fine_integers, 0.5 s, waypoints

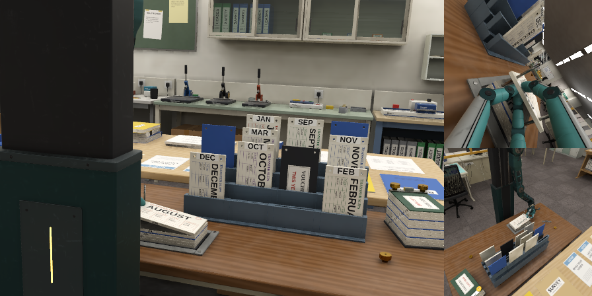R 263 30 62, 42 -90 -8, -80 -42 43, 1, tips 0 -6 151, 13 7 153, -5 3 151. Base. Camera -815 -429 461, 96 21 -19, 23 -97 4
26301,2991,6240,16892,-6037,11640,123,0,-605,15106,1260,728,15318,-532,307,15056,0,0,0

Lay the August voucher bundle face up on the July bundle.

26206,2902,5896,17662,-6652,11507,2230,0,1383,13810,-1905,-1095,12863,1989,-1147,12954,-10,-5,0
